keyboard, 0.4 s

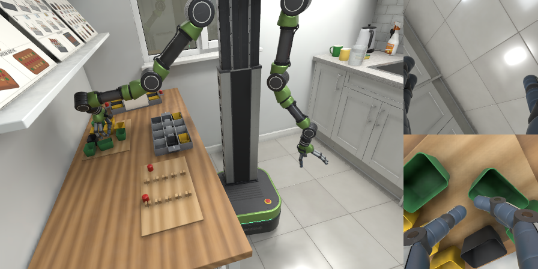R -593 599 1062, 0 100 0, -29 0 -96, 22, tips 0 -14 146, 12 12 146, -12 37 147. L 595 943 1072, 44 87 -24, -75 50 43, 126, tips 0 75 145, 12 -74 147, -12 -74 147. Base. Camera 1539, -5 53 85, 100 10 0

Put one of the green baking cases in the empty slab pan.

R> f16 s1
